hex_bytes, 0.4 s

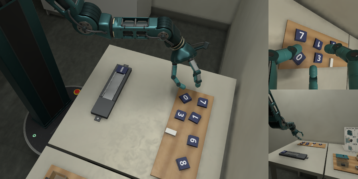R 223 751 573, 34 70 -62, -61 -34 -72, 53, tips 0 -35 153, 30 17 153, -30 17 153. Camera 1606, 0 81 59, 100 0 0

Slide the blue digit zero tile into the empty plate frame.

71177D90E800800800A2C800800800800800800800800800
